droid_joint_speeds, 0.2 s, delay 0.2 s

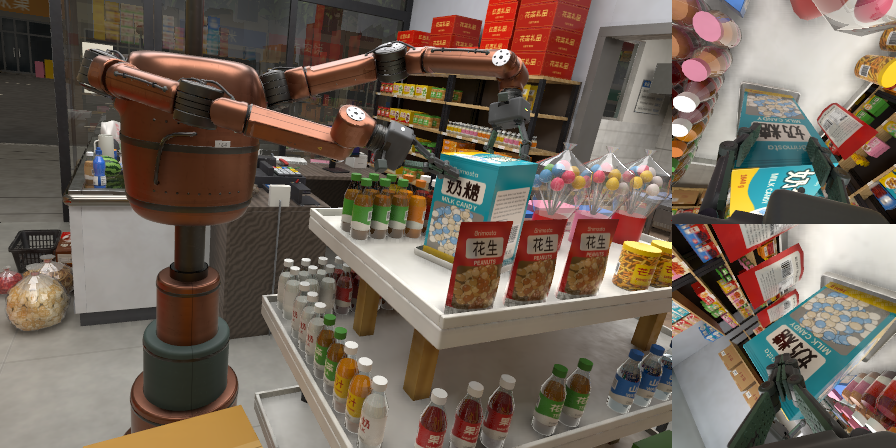R joints 94 -13 -82 46 37 -15 -12, 617 522 1415, 43 85 -31, -44 -10 -89, 0. L joints 107 90 -119 50 137 -75 78, 556 750 1425, 37 -18 -91, 90 30 31, 81. Torso joints 691. Camera 1469 -173 1585, -86 41 -30, 40 91 12

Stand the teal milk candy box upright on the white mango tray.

[0.00, 0.00, 0.00, 0.00, 0.00, 0.00, 0.00, 1.00, 0.02, 0.00, -0.01, 0.02, -0.03, 0.01, 0.03, 0.42, -0.001]
